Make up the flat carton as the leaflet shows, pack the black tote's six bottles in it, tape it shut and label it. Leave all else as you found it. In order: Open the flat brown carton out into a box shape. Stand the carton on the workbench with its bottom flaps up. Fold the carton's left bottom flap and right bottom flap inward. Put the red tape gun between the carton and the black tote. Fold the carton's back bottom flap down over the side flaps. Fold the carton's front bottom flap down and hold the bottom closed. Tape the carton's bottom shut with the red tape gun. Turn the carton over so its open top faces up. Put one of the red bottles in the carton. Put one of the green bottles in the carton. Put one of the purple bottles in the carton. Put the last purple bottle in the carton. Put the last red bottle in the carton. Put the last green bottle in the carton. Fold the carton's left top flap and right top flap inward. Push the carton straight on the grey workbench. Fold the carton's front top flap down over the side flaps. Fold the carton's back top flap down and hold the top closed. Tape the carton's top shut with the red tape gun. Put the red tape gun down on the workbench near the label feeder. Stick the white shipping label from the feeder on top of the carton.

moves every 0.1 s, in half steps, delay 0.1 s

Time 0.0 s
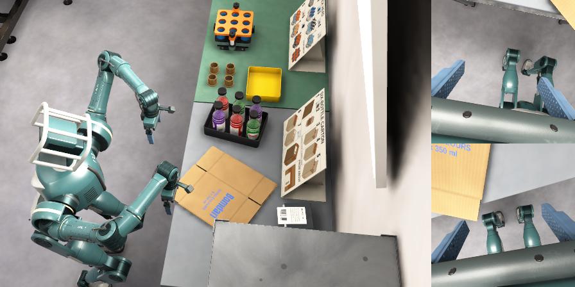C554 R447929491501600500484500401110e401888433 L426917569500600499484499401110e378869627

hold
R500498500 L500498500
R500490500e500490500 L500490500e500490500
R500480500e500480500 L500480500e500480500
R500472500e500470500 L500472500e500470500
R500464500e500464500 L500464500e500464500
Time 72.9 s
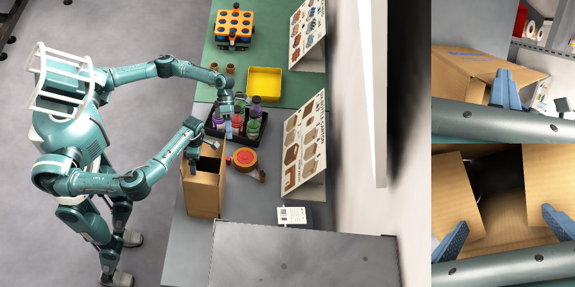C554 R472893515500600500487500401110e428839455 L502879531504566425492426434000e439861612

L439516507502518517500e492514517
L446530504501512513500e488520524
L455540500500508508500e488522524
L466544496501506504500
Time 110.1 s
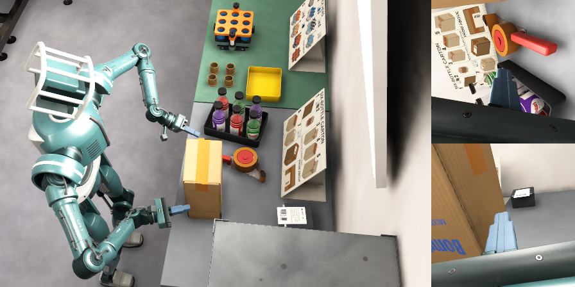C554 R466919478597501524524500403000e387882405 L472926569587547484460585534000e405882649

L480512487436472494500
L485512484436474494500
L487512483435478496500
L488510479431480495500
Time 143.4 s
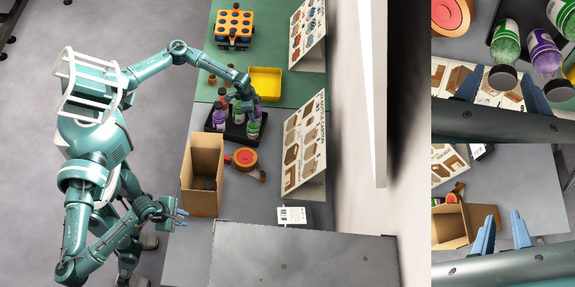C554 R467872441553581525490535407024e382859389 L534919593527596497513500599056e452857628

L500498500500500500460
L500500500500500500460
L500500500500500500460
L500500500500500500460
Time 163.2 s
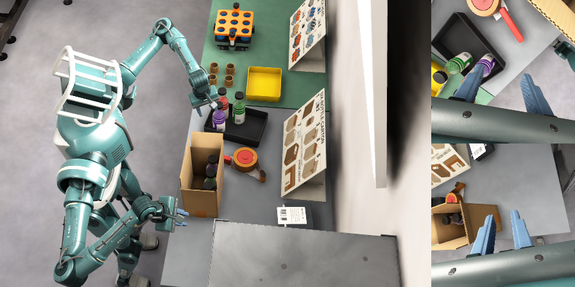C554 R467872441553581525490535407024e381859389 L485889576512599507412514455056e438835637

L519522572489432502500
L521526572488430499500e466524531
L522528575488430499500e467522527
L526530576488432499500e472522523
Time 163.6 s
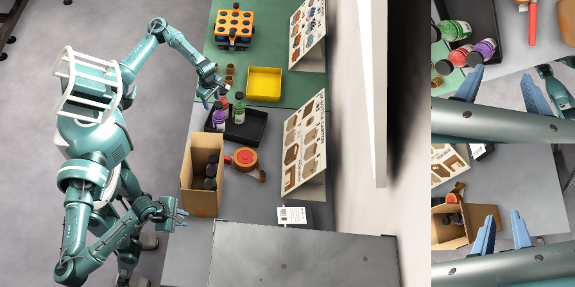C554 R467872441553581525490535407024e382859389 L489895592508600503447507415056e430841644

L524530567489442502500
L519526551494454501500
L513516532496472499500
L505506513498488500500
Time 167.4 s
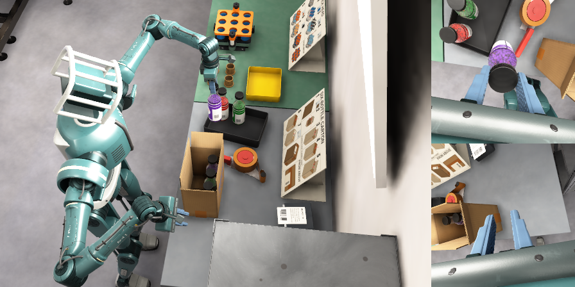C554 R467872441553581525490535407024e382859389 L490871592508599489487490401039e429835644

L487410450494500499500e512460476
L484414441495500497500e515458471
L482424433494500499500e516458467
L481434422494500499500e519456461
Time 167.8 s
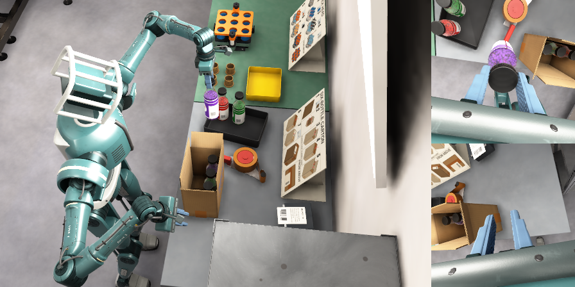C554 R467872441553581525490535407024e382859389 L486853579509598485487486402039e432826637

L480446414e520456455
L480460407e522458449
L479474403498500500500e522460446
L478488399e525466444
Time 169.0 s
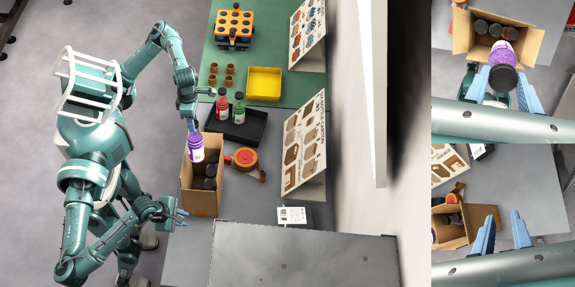C554 R467872441553581525490535407024e382859389 L472845514509598485487486402039e445805593

L489500448e502494453
L495500476e501496478
L499500494
hold
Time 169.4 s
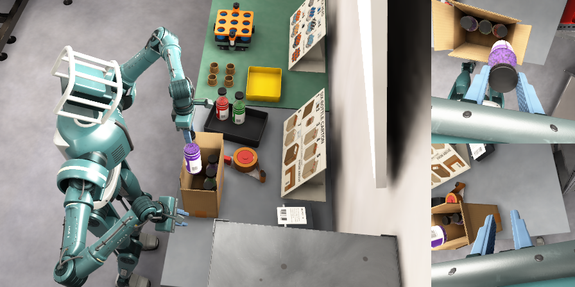C554 R467872441553581525490535407024e382859389 L470845507509598485487486402039e445804587

hold
L499524494504500501500
L498552489508500502500
L498576481512500503500
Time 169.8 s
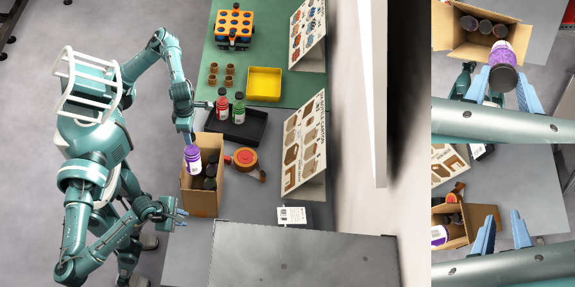C554 R467872441553581525490535407024e382859389 L470851506509599488487489401039e447806585

L497590477514500503500e517518459
L495596476514500503500e518520457
L494598482510500502500e520526464
L495598493e522530482
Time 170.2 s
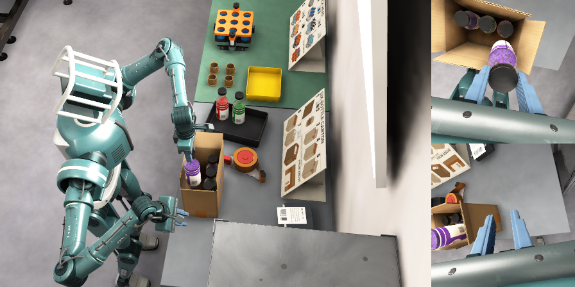C554 R467872441553581525490535407024e381859389 L470872501507600497487498401039e451811576

L498602502e524534495
L497602503e524536495
L498600502e523538491
L498596502500500502500e522538486
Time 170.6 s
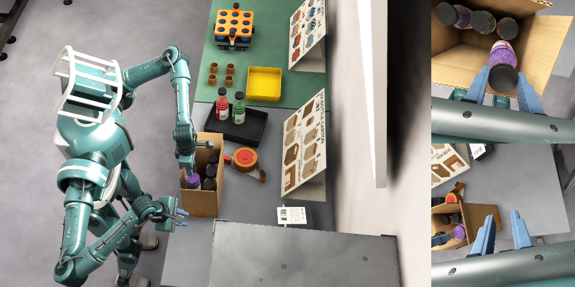C554 R467872441553581525490535407024e382859389 L469894501507600497487498401039e456819574

L500592502e520536486
L500572500e513530487
L498552500e509524488
L500536502e506514493
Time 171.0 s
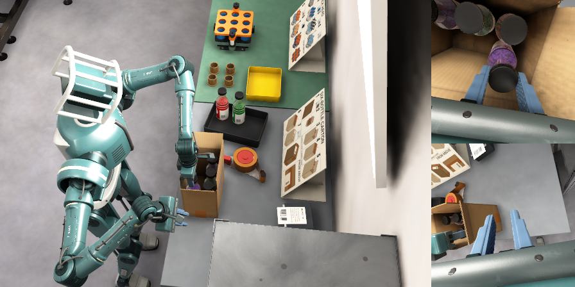C554 R467872441553581525490535407024e382859389 L469912501506600497487498401039e460826571

L500530502
L500526500
L498524500
L500514500
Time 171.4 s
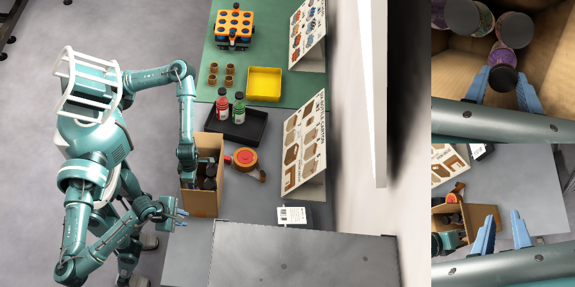C554 R467872441553581525490535407024e382859389 L469918501506600497487498401039e461829570

hold
hold
hold
L500502500500500500510
L500502500500500500507
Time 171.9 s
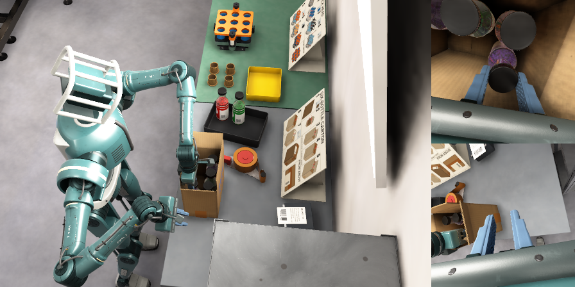C554 R467872441553581525490535407024e382859389 L469918501506600497487498401039e461829570

hold
hold
L500484500
L500458502
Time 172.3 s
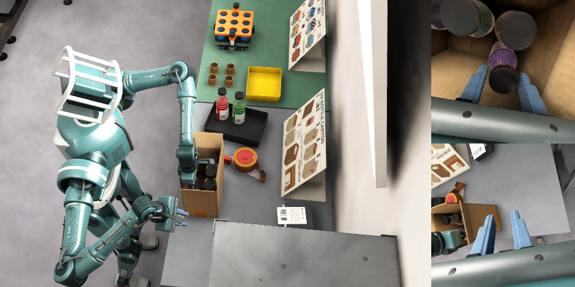C554 R467872441553581525490535407024e382859389 L469917501506600497487498401046e461829570

L502428502
L502404502e481454522
L502396509e477452528
L503398521e477456538
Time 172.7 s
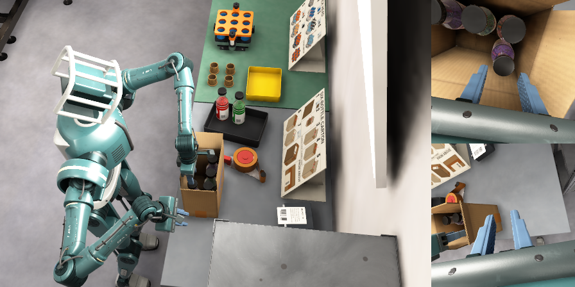C554 R467872441553581525490535407024e382859389 L469898502506600497487498401046e457820575

L510420547500500500510
L519450578
L523478599
L523492606e483502595
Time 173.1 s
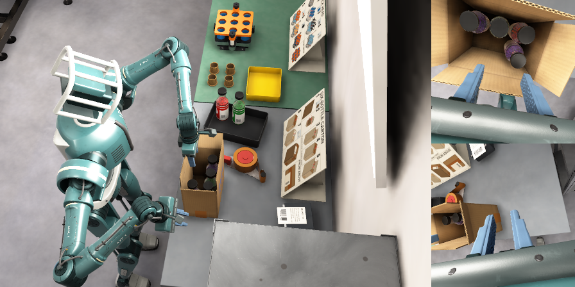C554 R467872441553581525490535407024e381859389 L473886518506600497487497401056e454816592

L525496608502500500500e477504593
L523498606e474512590
L523498606e470518588
L525498606e467522585
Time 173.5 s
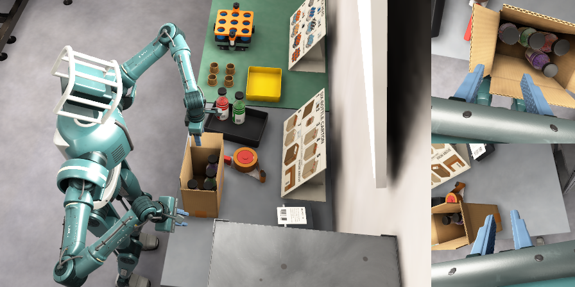C554 R467872441553581525490535407024e381859389 L478885541506600497487498401056e448818612

L525502606e464524580
L524506604
L525510606
L526516604
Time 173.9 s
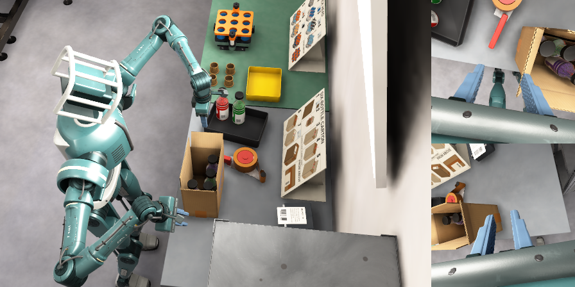C554 R467872441553581525490535407024e382859389 L484886565506600497487498401056e440825630

L526520604e461534555
L524524604502500498500e460532549
L524524604e461536545
L524526602
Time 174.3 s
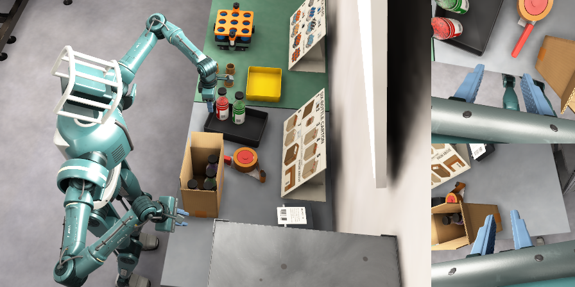C554 R467872441553581525490535407024e381859389 L489891588507600498487499401056e431833641

L524528604e469550536
L524528604502500500500
L524526602
L525524600
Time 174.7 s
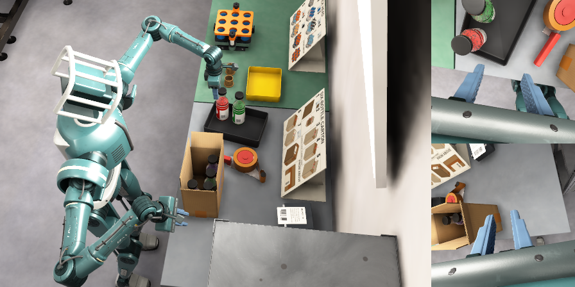C554 R467872441553581525490535407024e381859389 L494897611506600498487499401056e425843648

L521522589
L516518567
L509510541
L505504515
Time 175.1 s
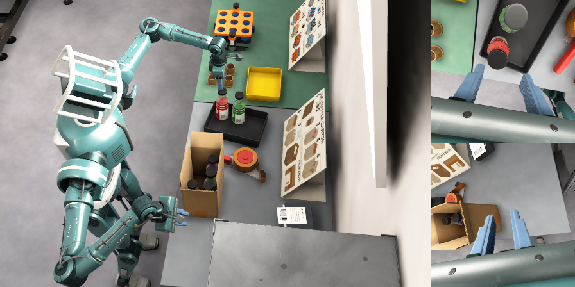C554 R467872441553581525490535407024e381859389 L498901626506600498487499401056e423846650

L502500502
hold
hold
L502524500
L504550501
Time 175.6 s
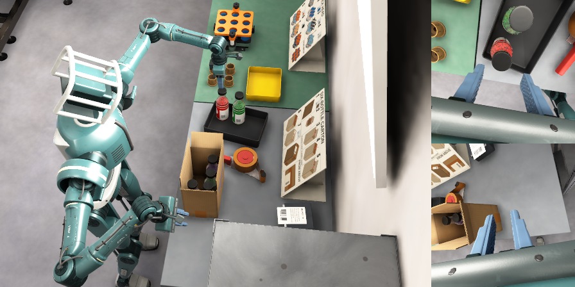C554 R467872441553581525490535407024e382859389 L498901627507600499487500401056e423847650

L502562500
L502560500
L500554498
L500544498
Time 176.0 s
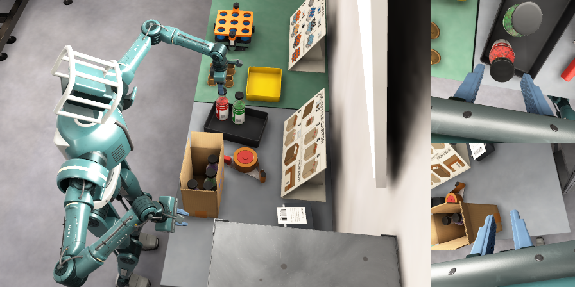C554 R467872441553581525490535407024e382859389 L499915627506600499487500401056e424850650

L500524500
hold
hold
L500500500500500500460
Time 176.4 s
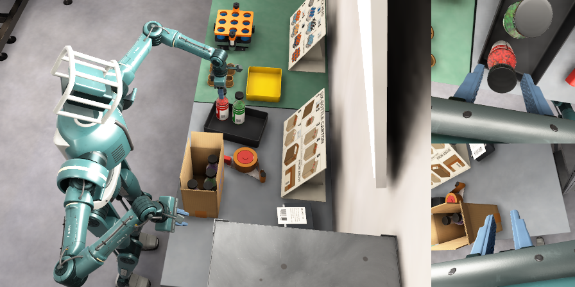C554 R467872441553581525490535407024e382859389 L499919627507600499487500401056e424850650

L500500500500500500460
L500500500500500500460
L500500500500500500460
L500500500500500500490
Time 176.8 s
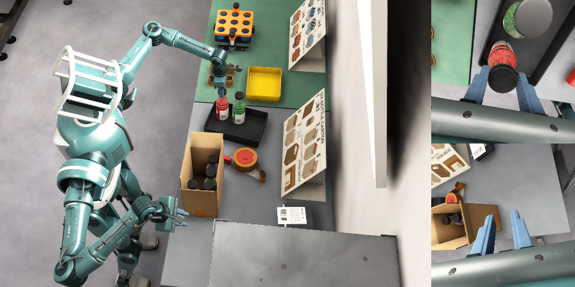C554 R467872441553581525490535407024e382859389 L499919627507600499487500401039e424850650

L500500500500500500490
L500500500500500500490
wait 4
L500470500
L498440500498500500500
L498410491
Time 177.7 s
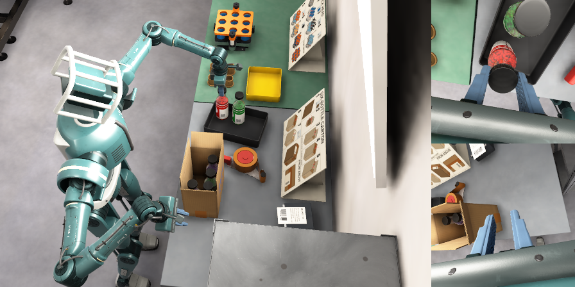C554 R467872441553581525490535407024e382859389 L498913627507600498487499401039e423849650

L492398480496500499500
L488398460494500499500
L484408443494500499500e499472496
L480414432494500499500e506470491
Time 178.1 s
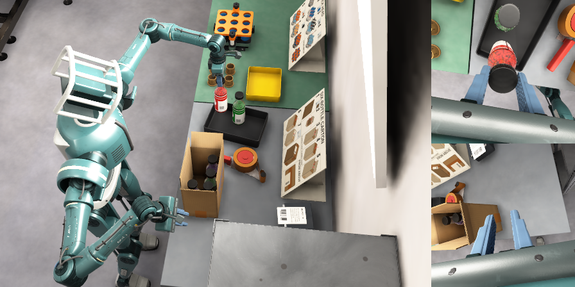C554 R467872441553581525490535407024e382859389 L496892619507600495487496401039e423845650

L479412428494500499500e509466488
L479416428494500499500
L481416428492500498500
L481416428492500498500
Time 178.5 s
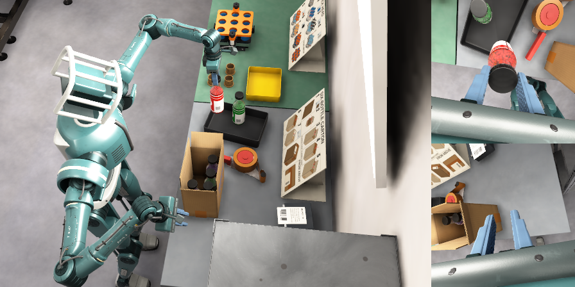C554 R467872441553581525490535407024e382859389 L491873603508599490487491401039e425838647

L481416428494500499500
L480420426494500499500e516454473
L479422421494500499500e515450469
L478430415494500499500e519452463
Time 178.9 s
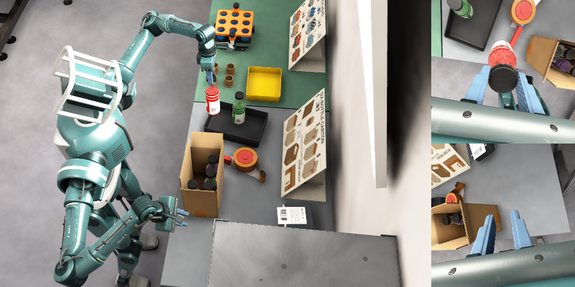C554 R467872441553581525490535407024e382859389 L487855586509598485487486402039e429828640

L477442409e522454458
L477454403498500500500e523456454
L478464399e524456448
L476478396e524460446
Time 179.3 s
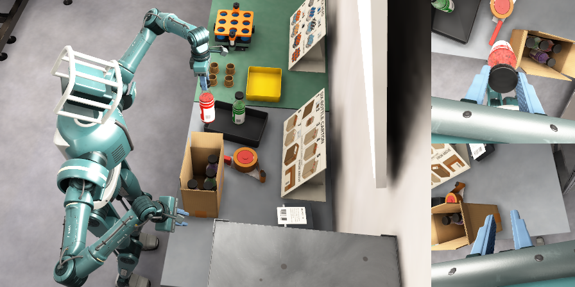C554 R467872441553581525490535407024e382859389 L482845565509598484487485402039e434818630

L477490394e526462440
L477498392e525464434
L479502393500500500500e524468430
L477504392502500500500e523470423
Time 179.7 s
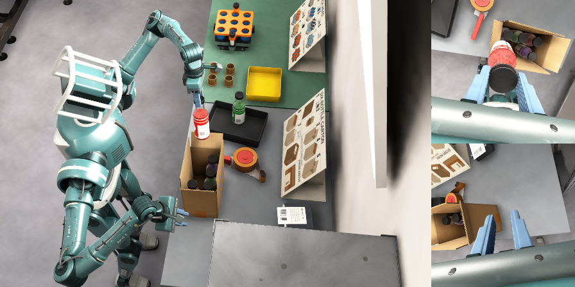C554 R467872441553581525490535407024e382859389 L477844541509598484487485402039e440810615

L478504399e521474423
L483504420e514482438
L489502446500500500500
L495500474
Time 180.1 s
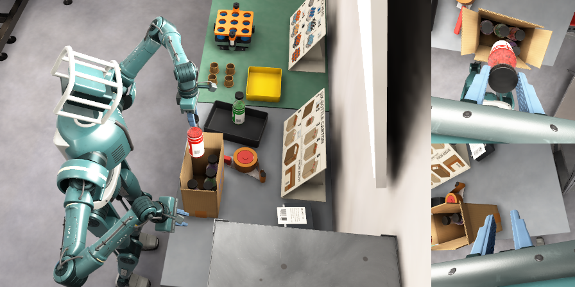C554 R467872441553581525490535407024e382859389 L473845523509598485487486402039e443806601

L498498491
hold
hold
L499524496504500499500
L499552487508500500500
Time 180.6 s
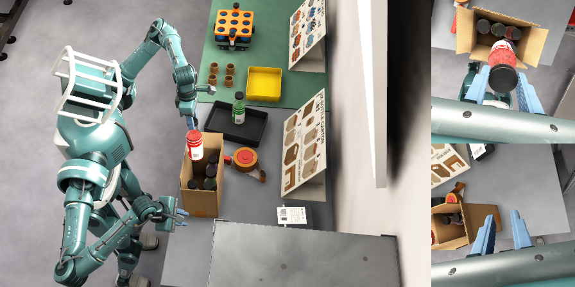C554 R467872441553581525490535407024e382859389 L472847522509599486487487402039e444806600

L498578481512500503500
L499592479514500503500e522512464
L496600481514500503500e523514462
L495598485512500503500e524520466
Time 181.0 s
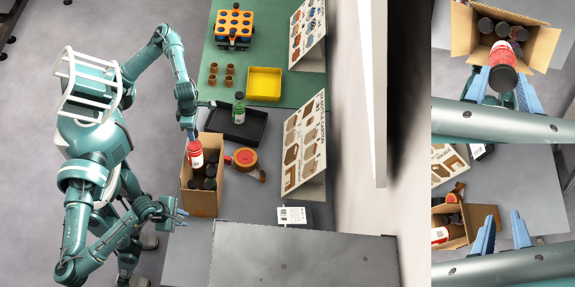C554 R467872441553581525490535407024e382859389 L472863518508600494487495401039e449809593

L494602490e526528475
L497602497e526532485
L498600502502500500500e525534489
L498600502e526536485
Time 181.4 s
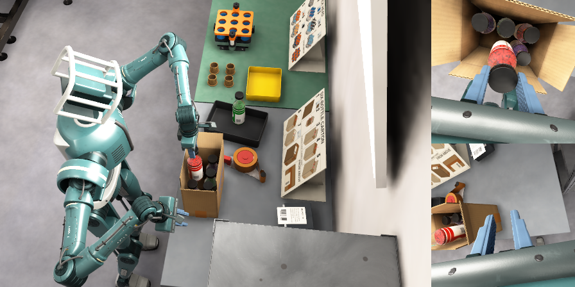C554 R467872441553581525490535407024e382859389 L471886516507600499487500401039e454816588

L498600500e524536483
L498592500e522536484
L498572502e518530485
L500552500e513522489
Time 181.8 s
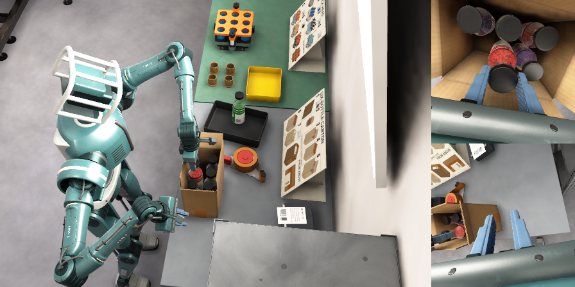C554 R467872441553581525490535407024e382859389 L471908516507600500487500401039e459823585

L500536500e508514492
L500530500
L498528500
L500524500
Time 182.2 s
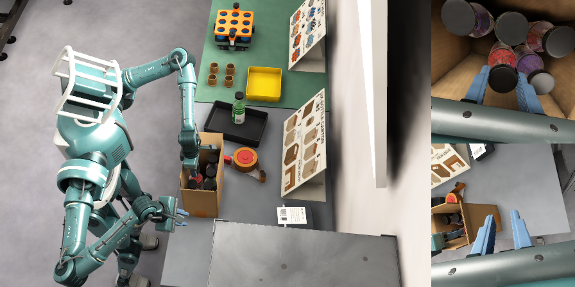C554 R467872441553581525490535407024e382859389 L471916516507600500487501401039e461827583

L500514500
hold
hold
L500500500498500500510
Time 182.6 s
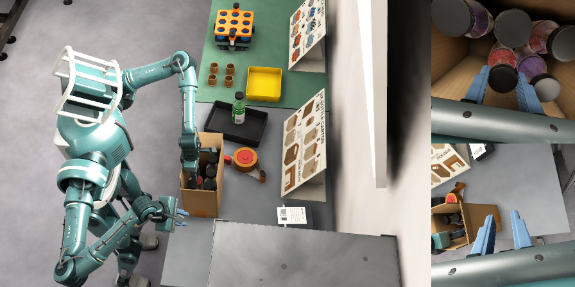C554 R467872441553581525490535407024e382859389 L471919516507600500487501401039e461828582

L500500502498500500507
hold
L500500500
L500496498
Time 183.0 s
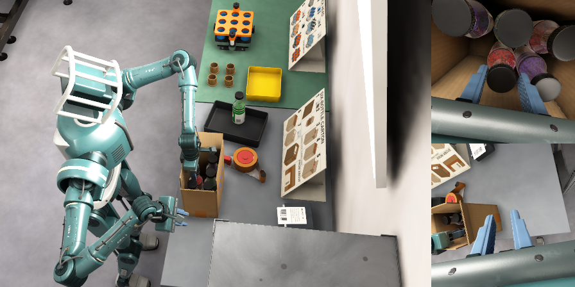C554 R467872441553581525490535407024e382859389 L471919516507600499487500401046e461828583

L500472500
L500442500
L500416500e480460516
L502400502e473454519
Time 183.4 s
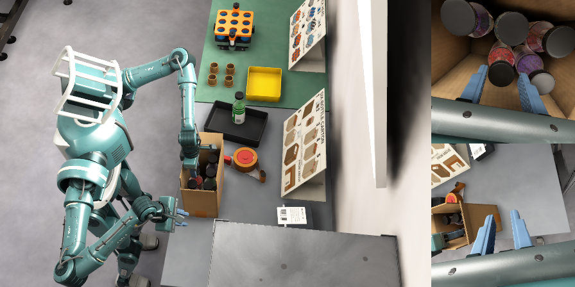C554 R467872441553581525490535407024e382859389 L471910516507600499487500401046e459823585

L506394510e473458527
L513402525502500500510e475468537
L527430553e478482554
L540464579e482500572
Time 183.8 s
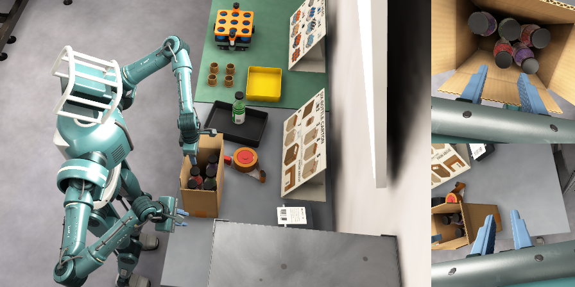C554 R467872441553581525490535407024e382859389 L473888520507600499487500401052e453816594

L549484593e484512579
L550494597e483518578
L550498597500500500500e481520574
L550500597e479522567
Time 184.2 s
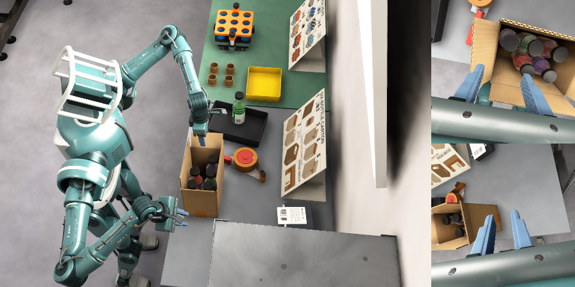C554 R467872441553581525490535407024e382859389 L484885541507600499487500401056e449819611

L548504597e478524561
L548506597e480526555
L546510596e480528551
L544516598e479528547
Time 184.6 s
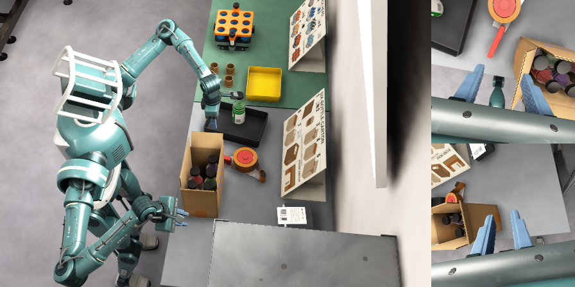C554 R467872441553581525490535407024e382859389 L495886562507600499487500401056e445825624

L543522600e481528541
L542526596500500500500e484528535
L542528596e487528530
L542526596e488526524
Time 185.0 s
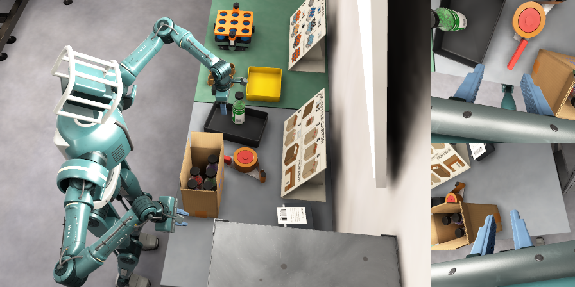C554 R467872441553581525490535407024e381859389 L504891584507600499487500401056e441831632

L542526597e492524519
L542528597e495524515
L541528593
L539526591e506534508
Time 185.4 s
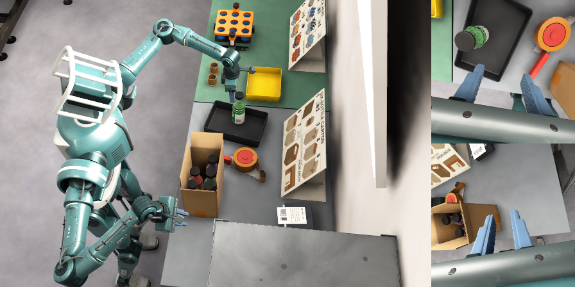C554 R467872441553581525490535407024e382859389 L513897606507600499487500401056e440837636

L533520573
L524514550
L511506525
hold
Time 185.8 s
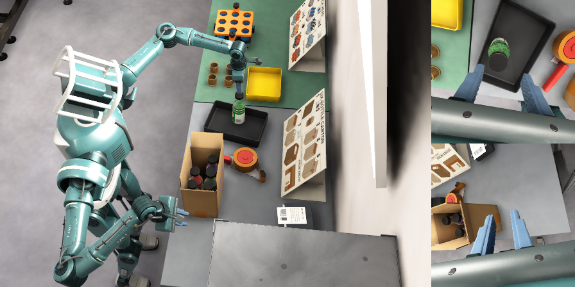C554 R467872441553581525490535407024e382859389 L519901620506600499487500401056e442841636

L500500500
hold
L500504500
L498524500
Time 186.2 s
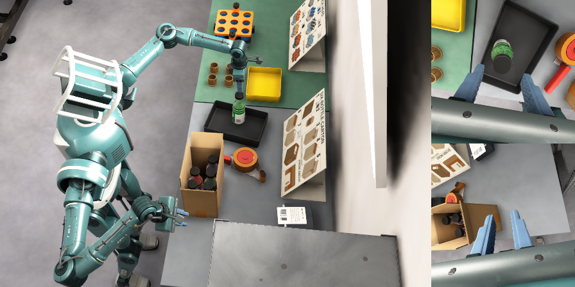C554 R467872441553581525490535407024e382859389 L519901620507600499487500401056e442841636

L496548499
L496560499
L496562499
L498554500
